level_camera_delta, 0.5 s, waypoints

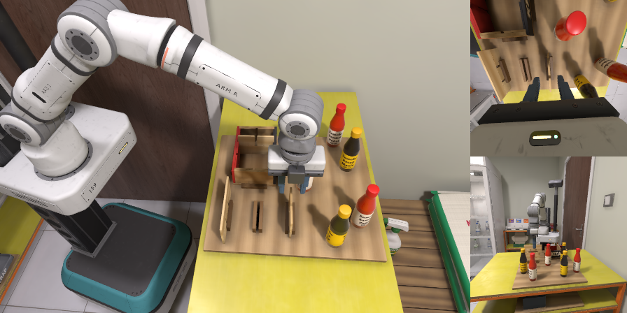R 84 619 416, -1 100 0, 100 1 -8, 36. Base. Camera 1600, -6 77 64, 100 7 0

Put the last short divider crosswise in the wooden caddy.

R501516497500502500500 B500500500
